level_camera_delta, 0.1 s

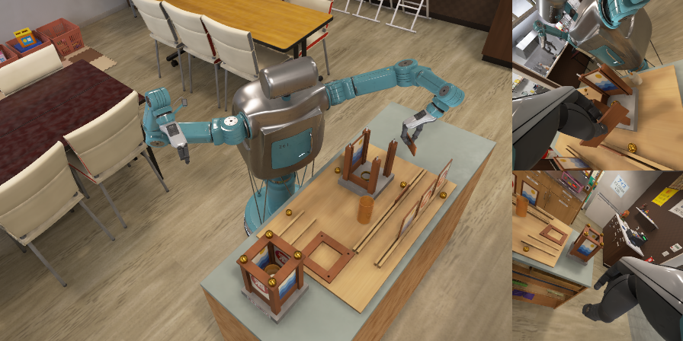R -347 946 984, 0 100 0, 42 0 -91, 20, tips 15 22 124, 15 71 126, 7 43 74. L 502 1071 1121, 0 99 -10, 100 0 6, 0, tips 15 -40 125, 21 -55 125, 3 -55 126. Base. Camera 2101, -7 73 68, 100 10 0

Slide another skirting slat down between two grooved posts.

R500500500500500500501t500500500i501500500m499500499 L480480507500482500500t501486495i500508497m501506497 B500500500
